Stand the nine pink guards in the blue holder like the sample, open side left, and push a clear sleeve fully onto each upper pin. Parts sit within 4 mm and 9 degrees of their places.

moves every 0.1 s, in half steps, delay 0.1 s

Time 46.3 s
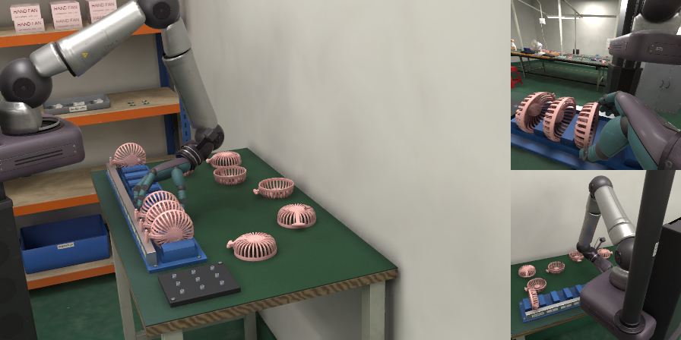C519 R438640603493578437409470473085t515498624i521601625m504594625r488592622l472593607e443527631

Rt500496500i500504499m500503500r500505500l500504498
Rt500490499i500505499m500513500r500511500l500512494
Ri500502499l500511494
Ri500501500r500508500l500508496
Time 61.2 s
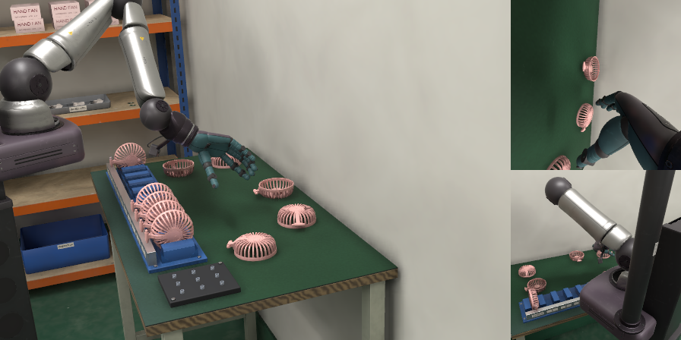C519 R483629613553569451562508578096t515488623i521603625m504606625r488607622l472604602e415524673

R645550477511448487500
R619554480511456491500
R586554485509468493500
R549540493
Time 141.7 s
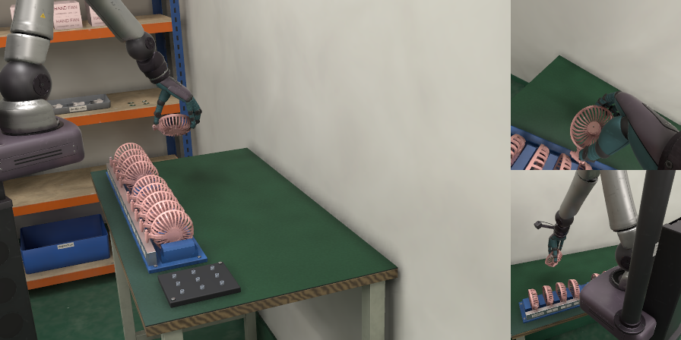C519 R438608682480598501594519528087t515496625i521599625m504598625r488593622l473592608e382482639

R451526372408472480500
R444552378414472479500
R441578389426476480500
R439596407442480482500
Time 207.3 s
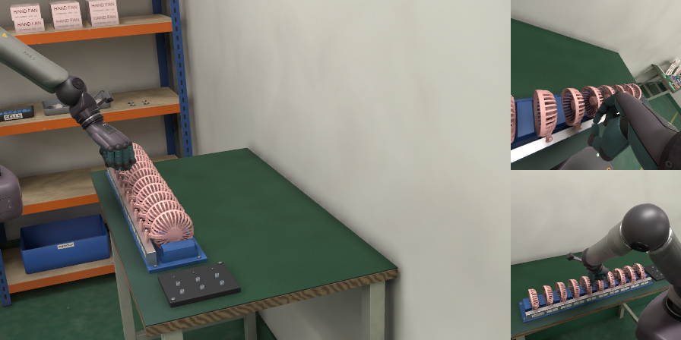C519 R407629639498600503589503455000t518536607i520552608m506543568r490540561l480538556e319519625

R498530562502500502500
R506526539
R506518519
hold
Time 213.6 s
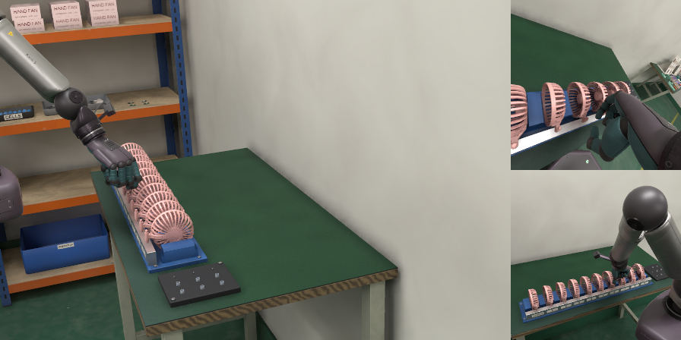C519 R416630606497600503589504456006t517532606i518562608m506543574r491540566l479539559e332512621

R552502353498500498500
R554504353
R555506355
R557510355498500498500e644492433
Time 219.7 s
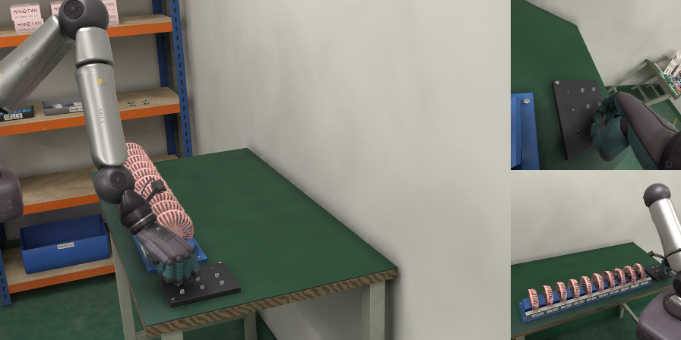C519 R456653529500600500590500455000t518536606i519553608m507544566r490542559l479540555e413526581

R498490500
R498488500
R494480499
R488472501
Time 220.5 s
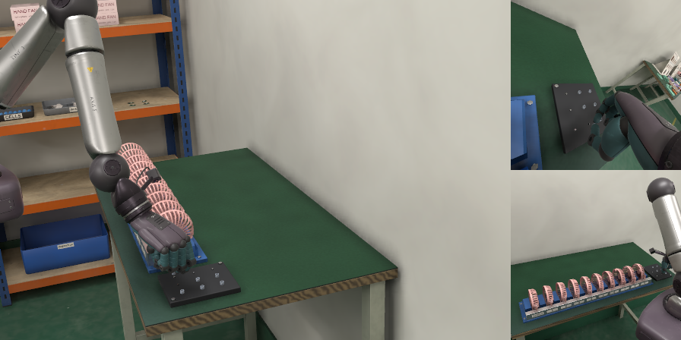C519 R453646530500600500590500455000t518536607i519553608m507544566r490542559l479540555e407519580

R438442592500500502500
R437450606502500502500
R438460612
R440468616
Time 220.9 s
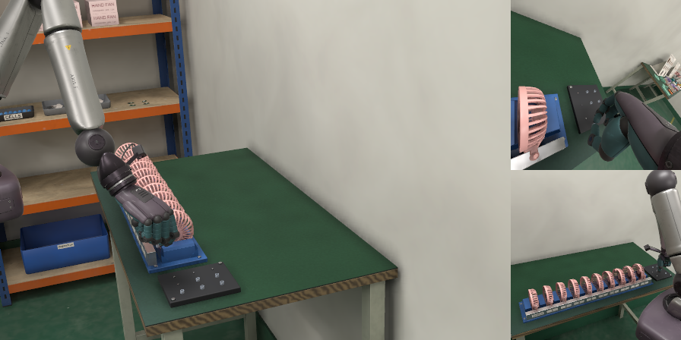C519 R444636543500600500590500455000t518536607i519553608m507544566r490542559l479540555e392509589

R441474619502500502500
R443478621
R445482621502500502500
R447484621
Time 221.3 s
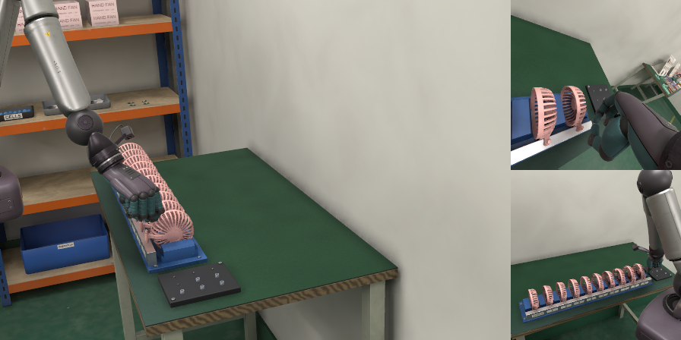C519 R435632562500600501589501455000t518536607i519553608m507544566r490542559l479540555e375505602

R449488623502500502500
R451490626
R453492626
R453494626e386520536
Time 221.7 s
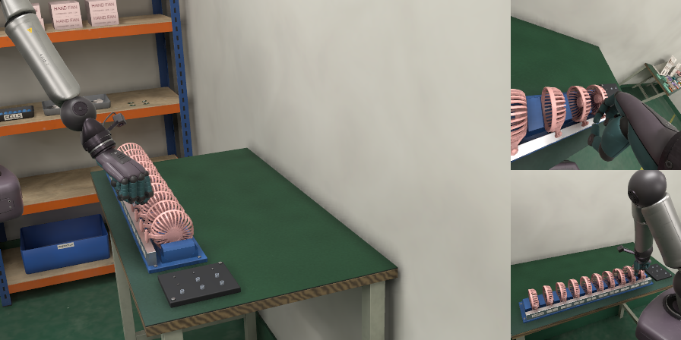C519 R426629582499600502589502455000t518536607i519553608m507544566r490542559l479540555e355506614

R455496626502500502500e397520525
R457500626
R459502626504500502500
R461506627
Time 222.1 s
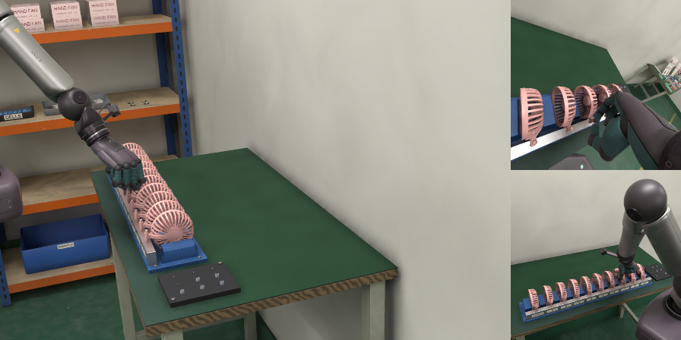C519 R419629603498600502589503455000t518536607i519553608m507544566r490542559l479540555e337510620

R463510627
R467514623
R474518610
R484522593502498502500
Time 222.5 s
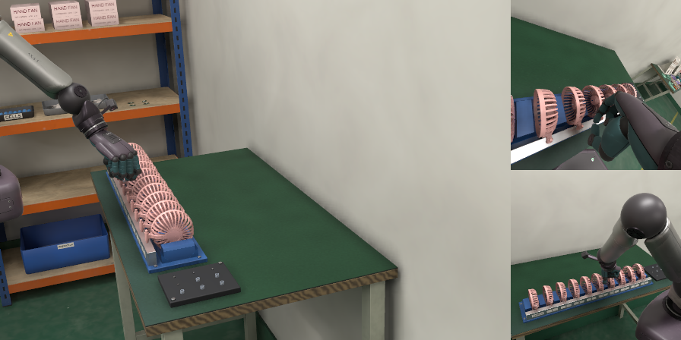C519 R413630624498600503589503455000t518536607i519553608m507544566r490542559l479540555e326515624

R495522566
R504522541
R506514521502500500500
hold
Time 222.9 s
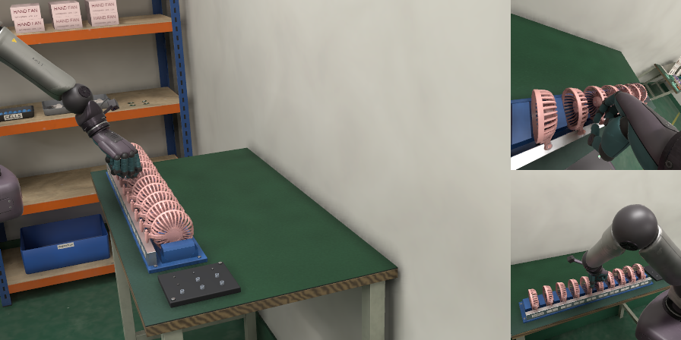C519 R411634637497600503589504455000t518536607i519553608m507544566r490542559l479540555e325520628

hold
R500500498
hold
hold
hold
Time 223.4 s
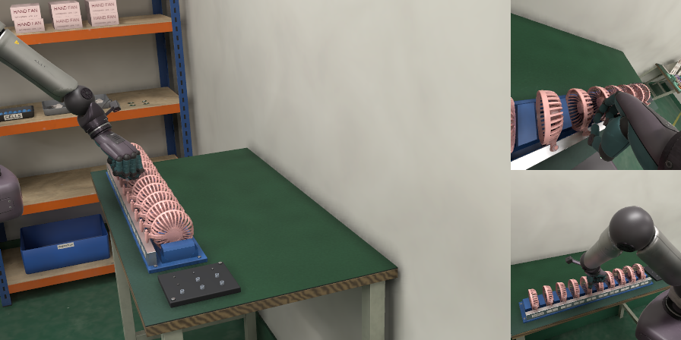C519 R412635638497600504589505455000t518536607i519553608m507544566r490542559l479540555e325521629

hold
R501498494
hold
hold
hold
R500498498
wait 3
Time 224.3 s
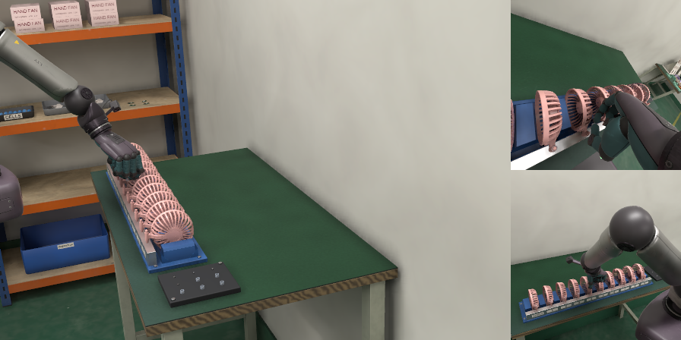C519 R412635638497600504589505455000t518536607i519553608m507544566r490542559l479540555e325521629

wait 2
R490502499
R480506502
R478510502
R484510500
R492510499
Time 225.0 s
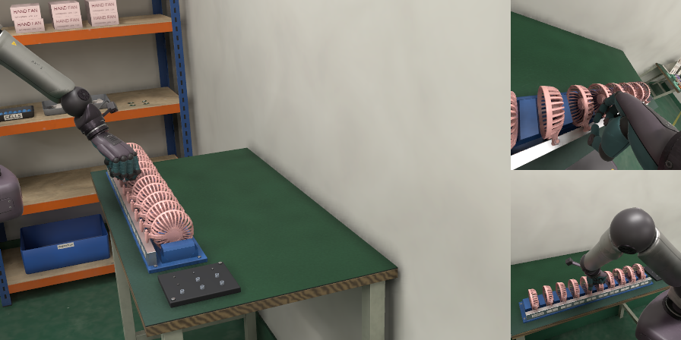C519 R409636638497600504589504455000t518536607i519553608m507544566r490542559l479540555e324521629

R496510498
R498510498
R500508498
R500506498
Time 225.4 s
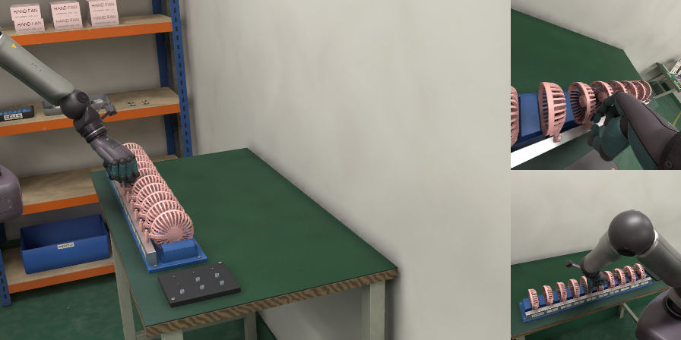C519 R409638638497600504589504455000t518536607i519553608m507544566r490542559l479540555e323523630

hold
hold
hold
R500502498
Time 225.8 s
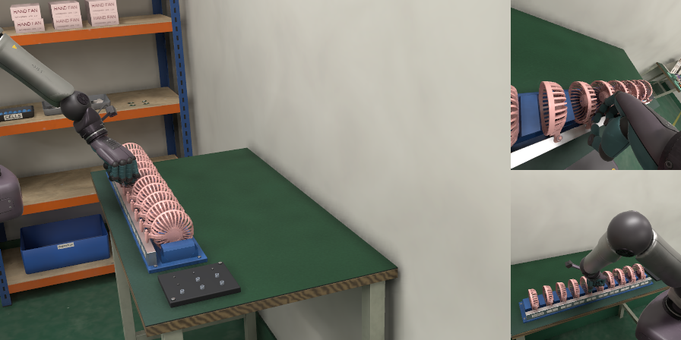C519 R409638638497600504589505455000t518536607i519553608m507544566r490542559l479540555e323523630

hold
R500504498
R500506498
R498506498
R498506498
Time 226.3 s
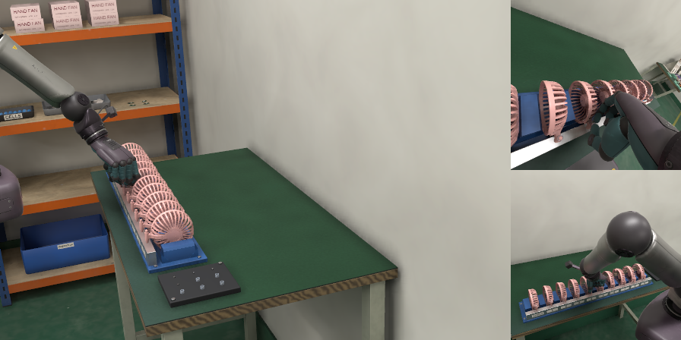C519 R409639638497600504589505455000t518536607i519553608m507544566r490542559l479540555e324524631

hold
hold
Rl500499500
hold
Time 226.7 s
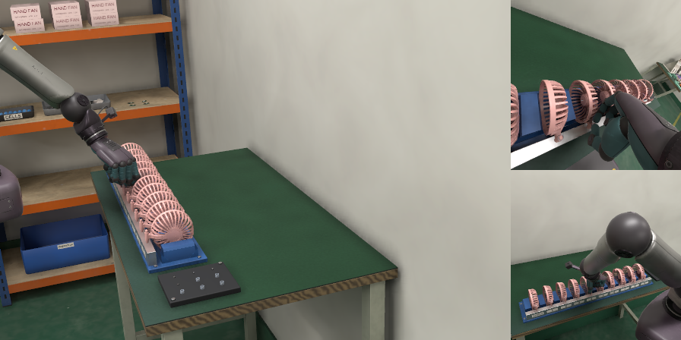C519 R409639638497600504589504455000t518536606i519553608m507544566r490542559l479540555e324524631

hold
Rt500502499i500498499
Rt500500501i500499500l500501500
Rt500498500i500502500
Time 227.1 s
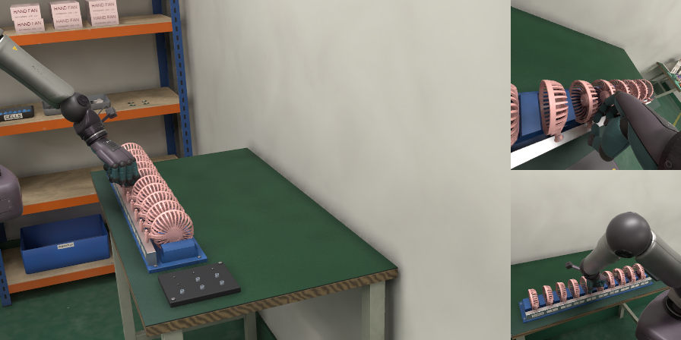C519 R409639638497600504589504455000t517536606i519553608m507544566r490542559l479539555e324524631

Rt500495501i500505500
Rt500494500i499509500m500500502r500500502l501500501
Rt500496500i498509500m500499505r500500503l501499502
Rt500500499i499505500m500500506r500501503l501499503
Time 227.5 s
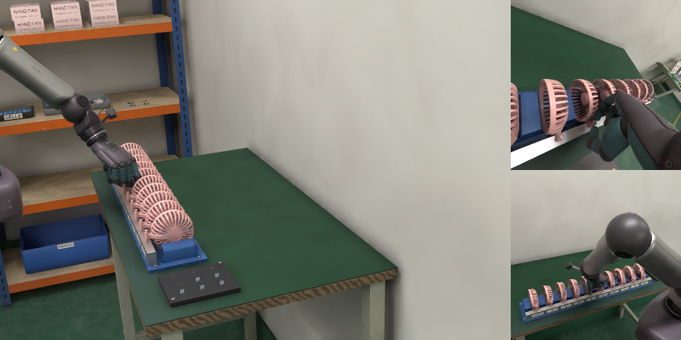C519 R408640638497600504589504455006t517531606i519560608m507544567r490542560l479540555e324524631

Rt500502500i499501500m500500505r500500502
Ri500499500m500500503r500500502l500500502
R500498498
R498490496m500500502r500500502l500500502
R497480494
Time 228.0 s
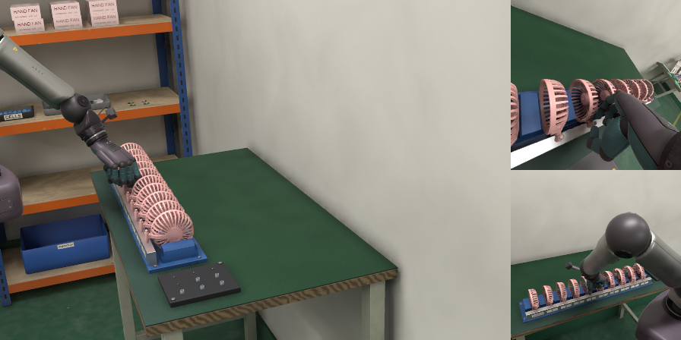C519 R408640638497600504589504455006t517532606i518562608m507544573r490542563l479539558e324524631

R499468468r500499501
R506460426r500499501
R516460385
R528466362498500500500r500499501
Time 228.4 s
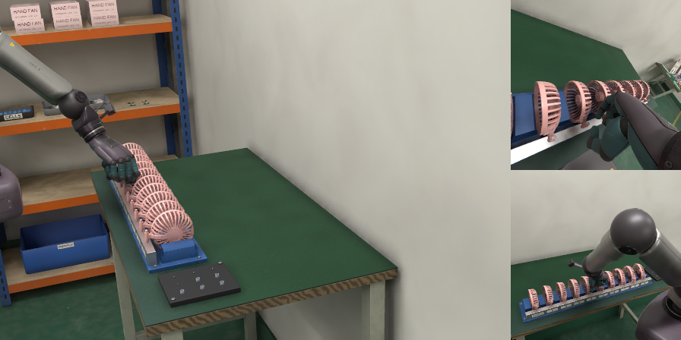C519 R409636634497600504589504456006t517533606i518562608m507544574r490541565l479539560e323520628

R539476353
R546484352
R550490352498500498500
R554494353
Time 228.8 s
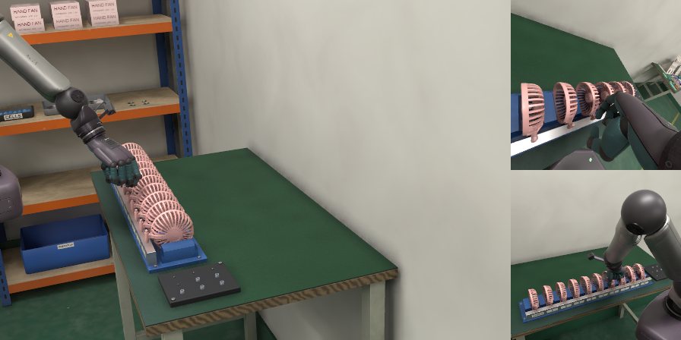C519 R414631612497600503590504456006t517532606i518562608m507544574r490540566l479539560e332512622

R555496355
R557500355498500498500
R559502355
R563506358498500498500
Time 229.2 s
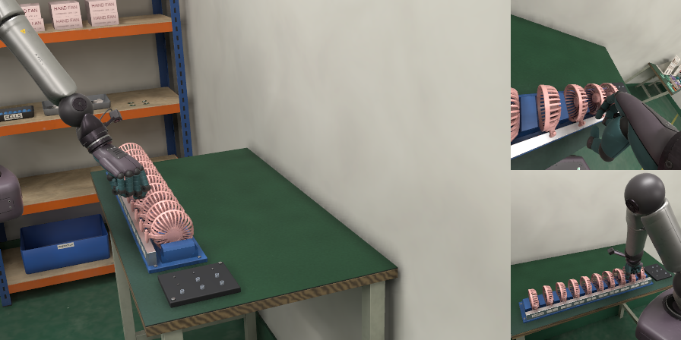C519 R423630589497600503590504456006t517532606i518562608m507544574r490540566l479539560e350507616

R565510358498502498500
R569512360498502498500e633502417
R573516361e628512411
R575522363498500498500e620520406
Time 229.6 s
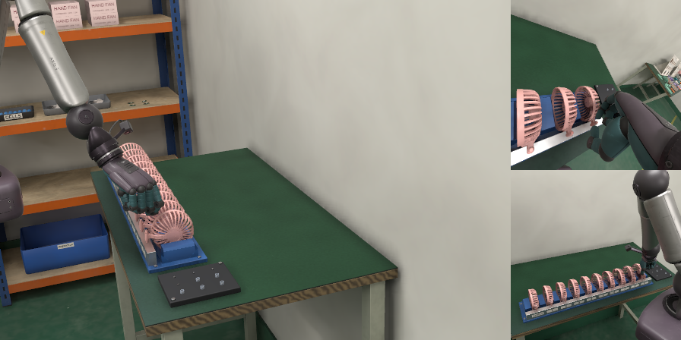C519 R434632567498600502590502456006t517532606i518562608m507544574r490540566l479539560e373505604

R578528367e615528401
R582536372498500498500
R588548385
R593562399
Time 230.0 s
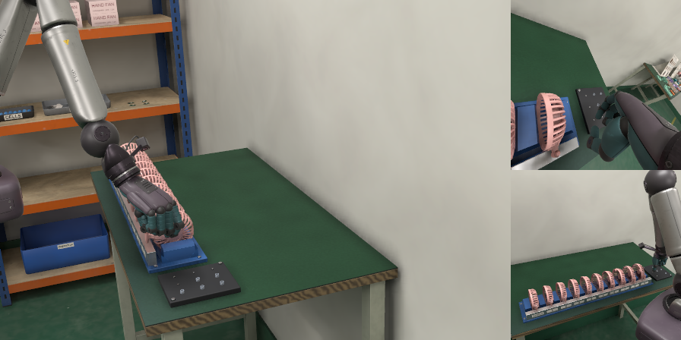C519 R447636546499600501590502456006t517532606i518562608m507544574r490540566l479539560e392509589

R588570427
R571568457
R548558481
R525544495
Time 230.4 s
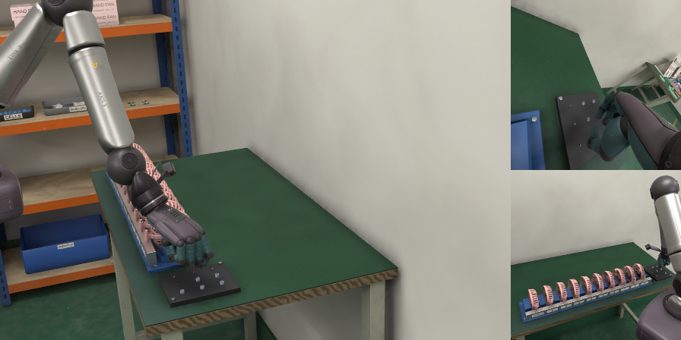C519 R462647532499600501590501456006t517532606i518562608m507544574r490540566l479539560e408519577

R508528499
hold
hold
hold
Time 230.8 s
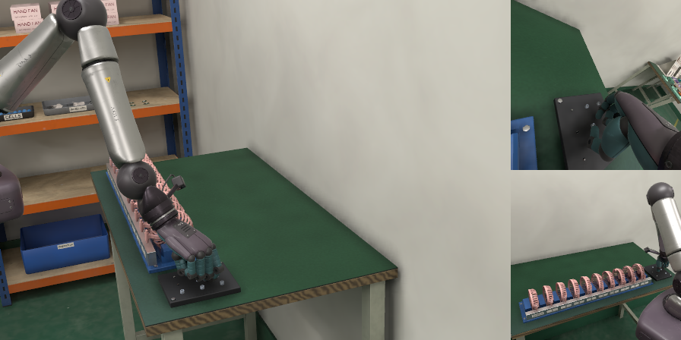C519 R465653532499600500590501456006t517532606i518562608m507544574r490540566l479539560e413525578

hold
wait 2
R498498502
hold
R498500502
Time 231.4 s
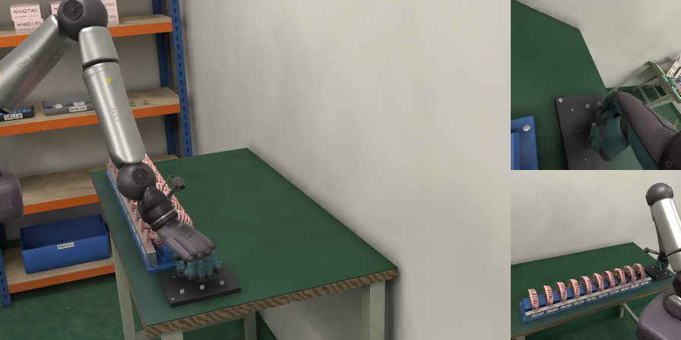C519 R465653532499600500590501456006t517532606i518562608m507544574r490540566l479539560e413526578

hold
hold
R498498500
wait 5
R498498500498500498500t500504500i500495500
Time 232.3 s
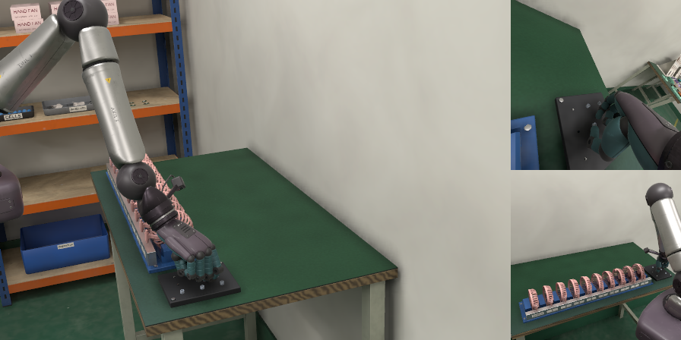C519 R465653532499600500590501456006t517532606i518562608m507544574r490540566l479539560e413526578

hold
Rt500504500i501495500
Ri501495500
Ri501495500
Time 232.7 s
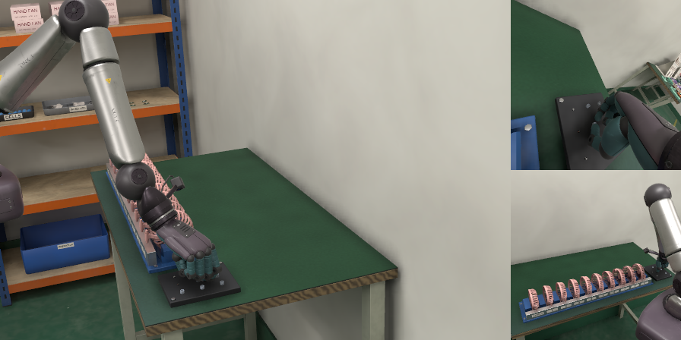C519 R465653532500600500590500456000t517536606i519557608m507544574r490540566l479539560e413526580

Rt500496500i500495500
Rt500498499i500500499
Rt500501498i500499498m500500497r500500498l500501498
Rt500504499i500498499r500500497l501500497
